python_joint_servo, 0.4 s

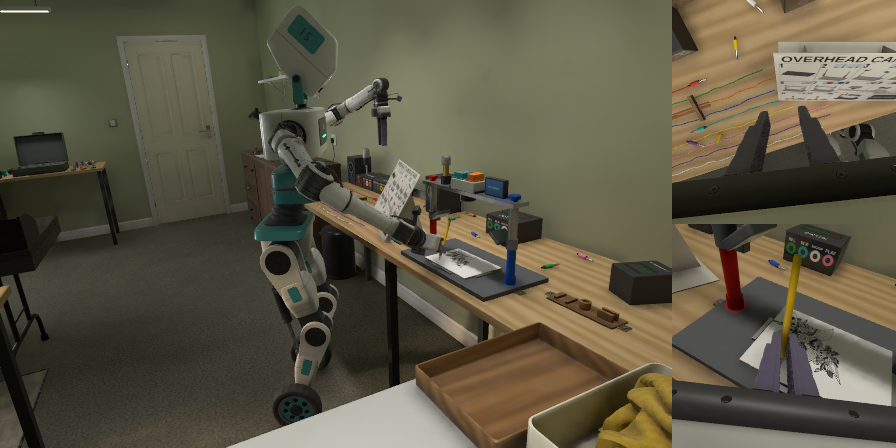R joints 54 63 -90 81 -10 27 71, 550 -259 47, 53 69 -49, 79 -61 0, 8. L joints 103 77 -75 108 -78 115 -128, 370 400 337, 0 0 -100, 29 -96 0, 39. Torso joints 381. Base. Camera 360 -1639 576, -11 95 -29, 99 10 -7
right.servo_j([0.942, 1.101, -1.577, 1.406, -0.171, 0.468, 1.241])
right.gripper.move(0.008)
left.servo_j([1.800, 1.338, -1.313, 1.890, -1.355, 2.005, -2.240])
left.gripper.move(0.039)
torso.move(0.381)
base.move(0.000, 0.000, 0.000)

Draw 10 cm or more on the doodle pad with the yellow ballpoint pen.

right.servo_j([0.948, 1.088, -1.578, 1.343, -0.175, 0.509, 1.241])
right.gripper.move(0.000)
left.servo_j([1.800, 1.335, -1.313, 1.888, -1.355, 2.005, -2.239])
